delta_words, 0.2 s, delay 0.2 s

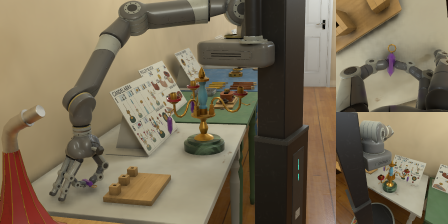R -297 550 1307, 0 100 -1, -74 -1 -67, 14, tips 0 -22 158, 30 109 169, 0 16 160, -30 108 170. Base. Camera 1374, -1 24 97, 100 5 0

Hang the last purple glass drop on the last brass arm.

R up 9 tipaway 0 close 13t500503498i500498502m500495498r500506496
